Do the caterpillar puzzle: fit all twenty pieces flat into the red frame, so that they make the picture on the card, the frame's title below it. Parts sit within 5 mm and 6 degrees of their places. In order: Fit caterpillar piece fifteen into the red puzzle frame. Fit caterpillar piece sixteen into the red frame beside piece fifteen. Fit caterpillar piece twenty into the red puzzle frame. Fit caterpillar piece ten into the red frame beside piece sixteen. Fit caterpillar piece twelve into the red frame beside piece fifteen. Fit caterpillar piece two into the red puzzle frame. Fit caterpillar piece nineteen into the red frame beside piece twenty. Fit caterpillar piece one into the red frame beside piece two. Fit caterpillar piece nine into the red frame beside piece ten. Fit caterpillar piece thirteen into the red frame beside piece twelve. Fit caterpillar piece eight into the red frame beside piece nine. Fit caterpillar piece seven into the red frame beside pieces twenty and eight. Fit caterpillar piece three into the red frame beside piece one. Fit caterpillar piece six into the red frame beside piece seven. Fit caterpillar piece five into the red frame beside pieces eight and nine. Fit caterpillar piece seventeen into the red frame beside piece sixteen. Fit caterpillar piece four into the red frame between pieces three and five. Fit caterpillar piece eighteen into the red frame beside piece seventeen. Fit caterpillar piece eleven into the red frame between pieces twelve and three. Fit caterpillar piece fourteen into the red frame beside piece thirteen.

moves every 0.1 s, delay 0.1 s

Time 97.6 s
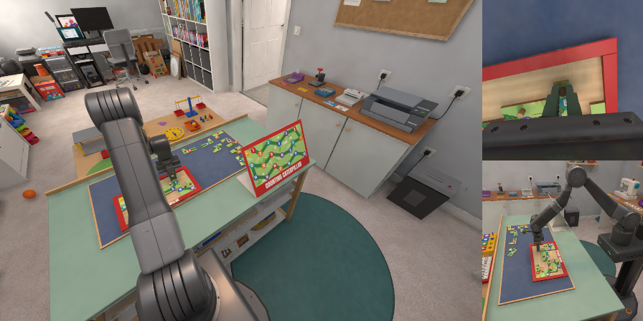C544 R411684412500600500588500548011e423554354 E462544

R501500499
hold
R500500499
R500500499500500500510
R500500499500500500508
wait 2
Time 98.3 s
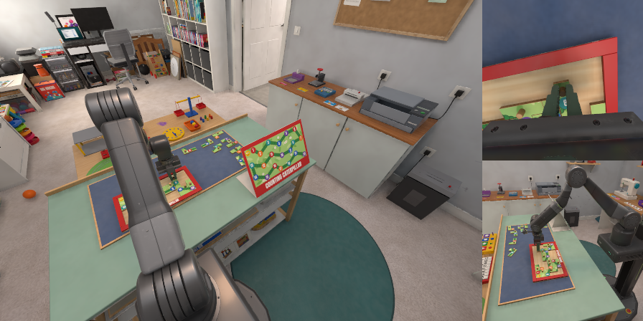C544 R411685412500600500588500548015e423554355 E462544

R500498499
R500490499
R500482499501500500506
R500475499
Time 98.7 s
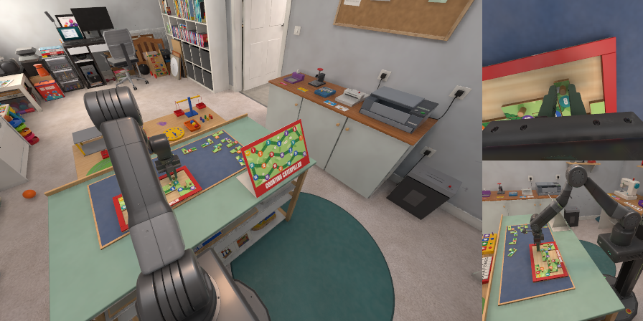C544 R411682412500600500588500548019e423553354 E462544

R500473499
R500476500
R501483499
R500491499
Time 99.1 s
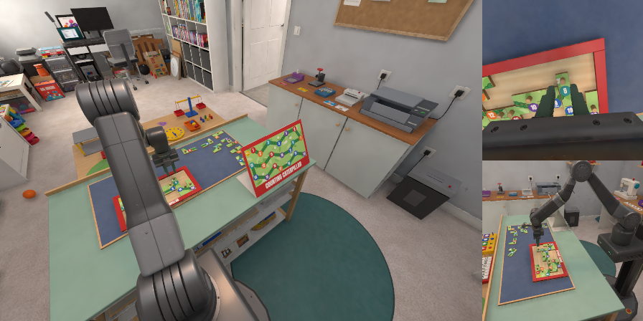C544 R411672412500600501588500548025e425547350 E462544

R500497499
hold
hold
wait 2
B500498500
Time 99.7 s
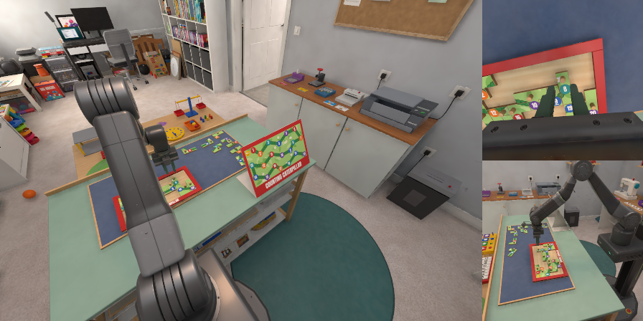C544 R411671412500600500588500548025e425545349 E462544

B500490500
B500479500
B500469500
B499459499
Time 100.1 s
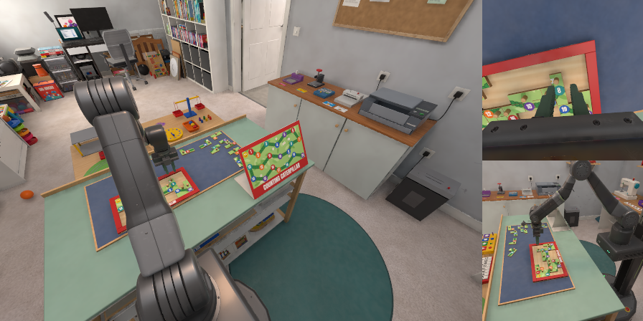C544 R411671412500600501588500548025e425545348 E462544

B499451499
B499440497
B501434500
B500432500
